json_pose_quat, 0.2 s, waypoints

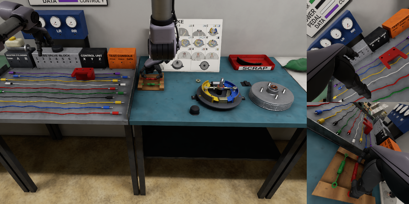R 378 -182 31, 0 0 -100, 18 98 0, 33, tips 15 14 110, 24 80 112, 5 44 66, -11 40 58, -27 38 54. L 335 328 220, 0 0 -100, -100 0 0, 96, tips 15 12 123, 26 -105 124, 5 -106 125, -16 -106 122, -40 -102 103. Base. Camera -586 -227 635, 78 3 -63, 3 -100 -1
{"right": {"position": [0.378, -0.182, 0.031], "rotation": [0.001, 0.091, 0.996, 0.001], "gripper": 0.033, "thumb": [0.015, 0.014, 0.110], "index": [0.024, 0.080, 0.112], "middle": [0.005, 0.044, 0.066], "ring": [-0.011, 0.040, 0.058], "little": [-0.027, 0.038, 0.054]}, "left": {"position": [0.335, 0.328, 0.220], "rotation": [0.000, -0.707, 0.707, 0.000], "gripper": 0.096, "thumb": [0.015, 0.012, 0.123], "index": [0.026, -0.105, 0.124], "middle": [0.005, -0.106, 0.125], "ring": [-0.016, -0.106, 0.122], "little": [-0.040, -0.102, 0.103]}, "base": [0.000, 0.000, 0.000]}

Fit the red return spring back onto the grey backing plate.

{"right": {"position": [0.379, -0.183, 0.053], "gripper": 0.018, "thumb": [0.016, 0.022, 0.109], "index": [0.023, 0.072, 0.110], "middle": [0.005, 0.044, 0.063], "ring": [-0.012, 0.041, 0.056], "little": [-0.027, 0.039, 0.052]}, "left": {"position": [0.335, 0.328, 0.221]}}
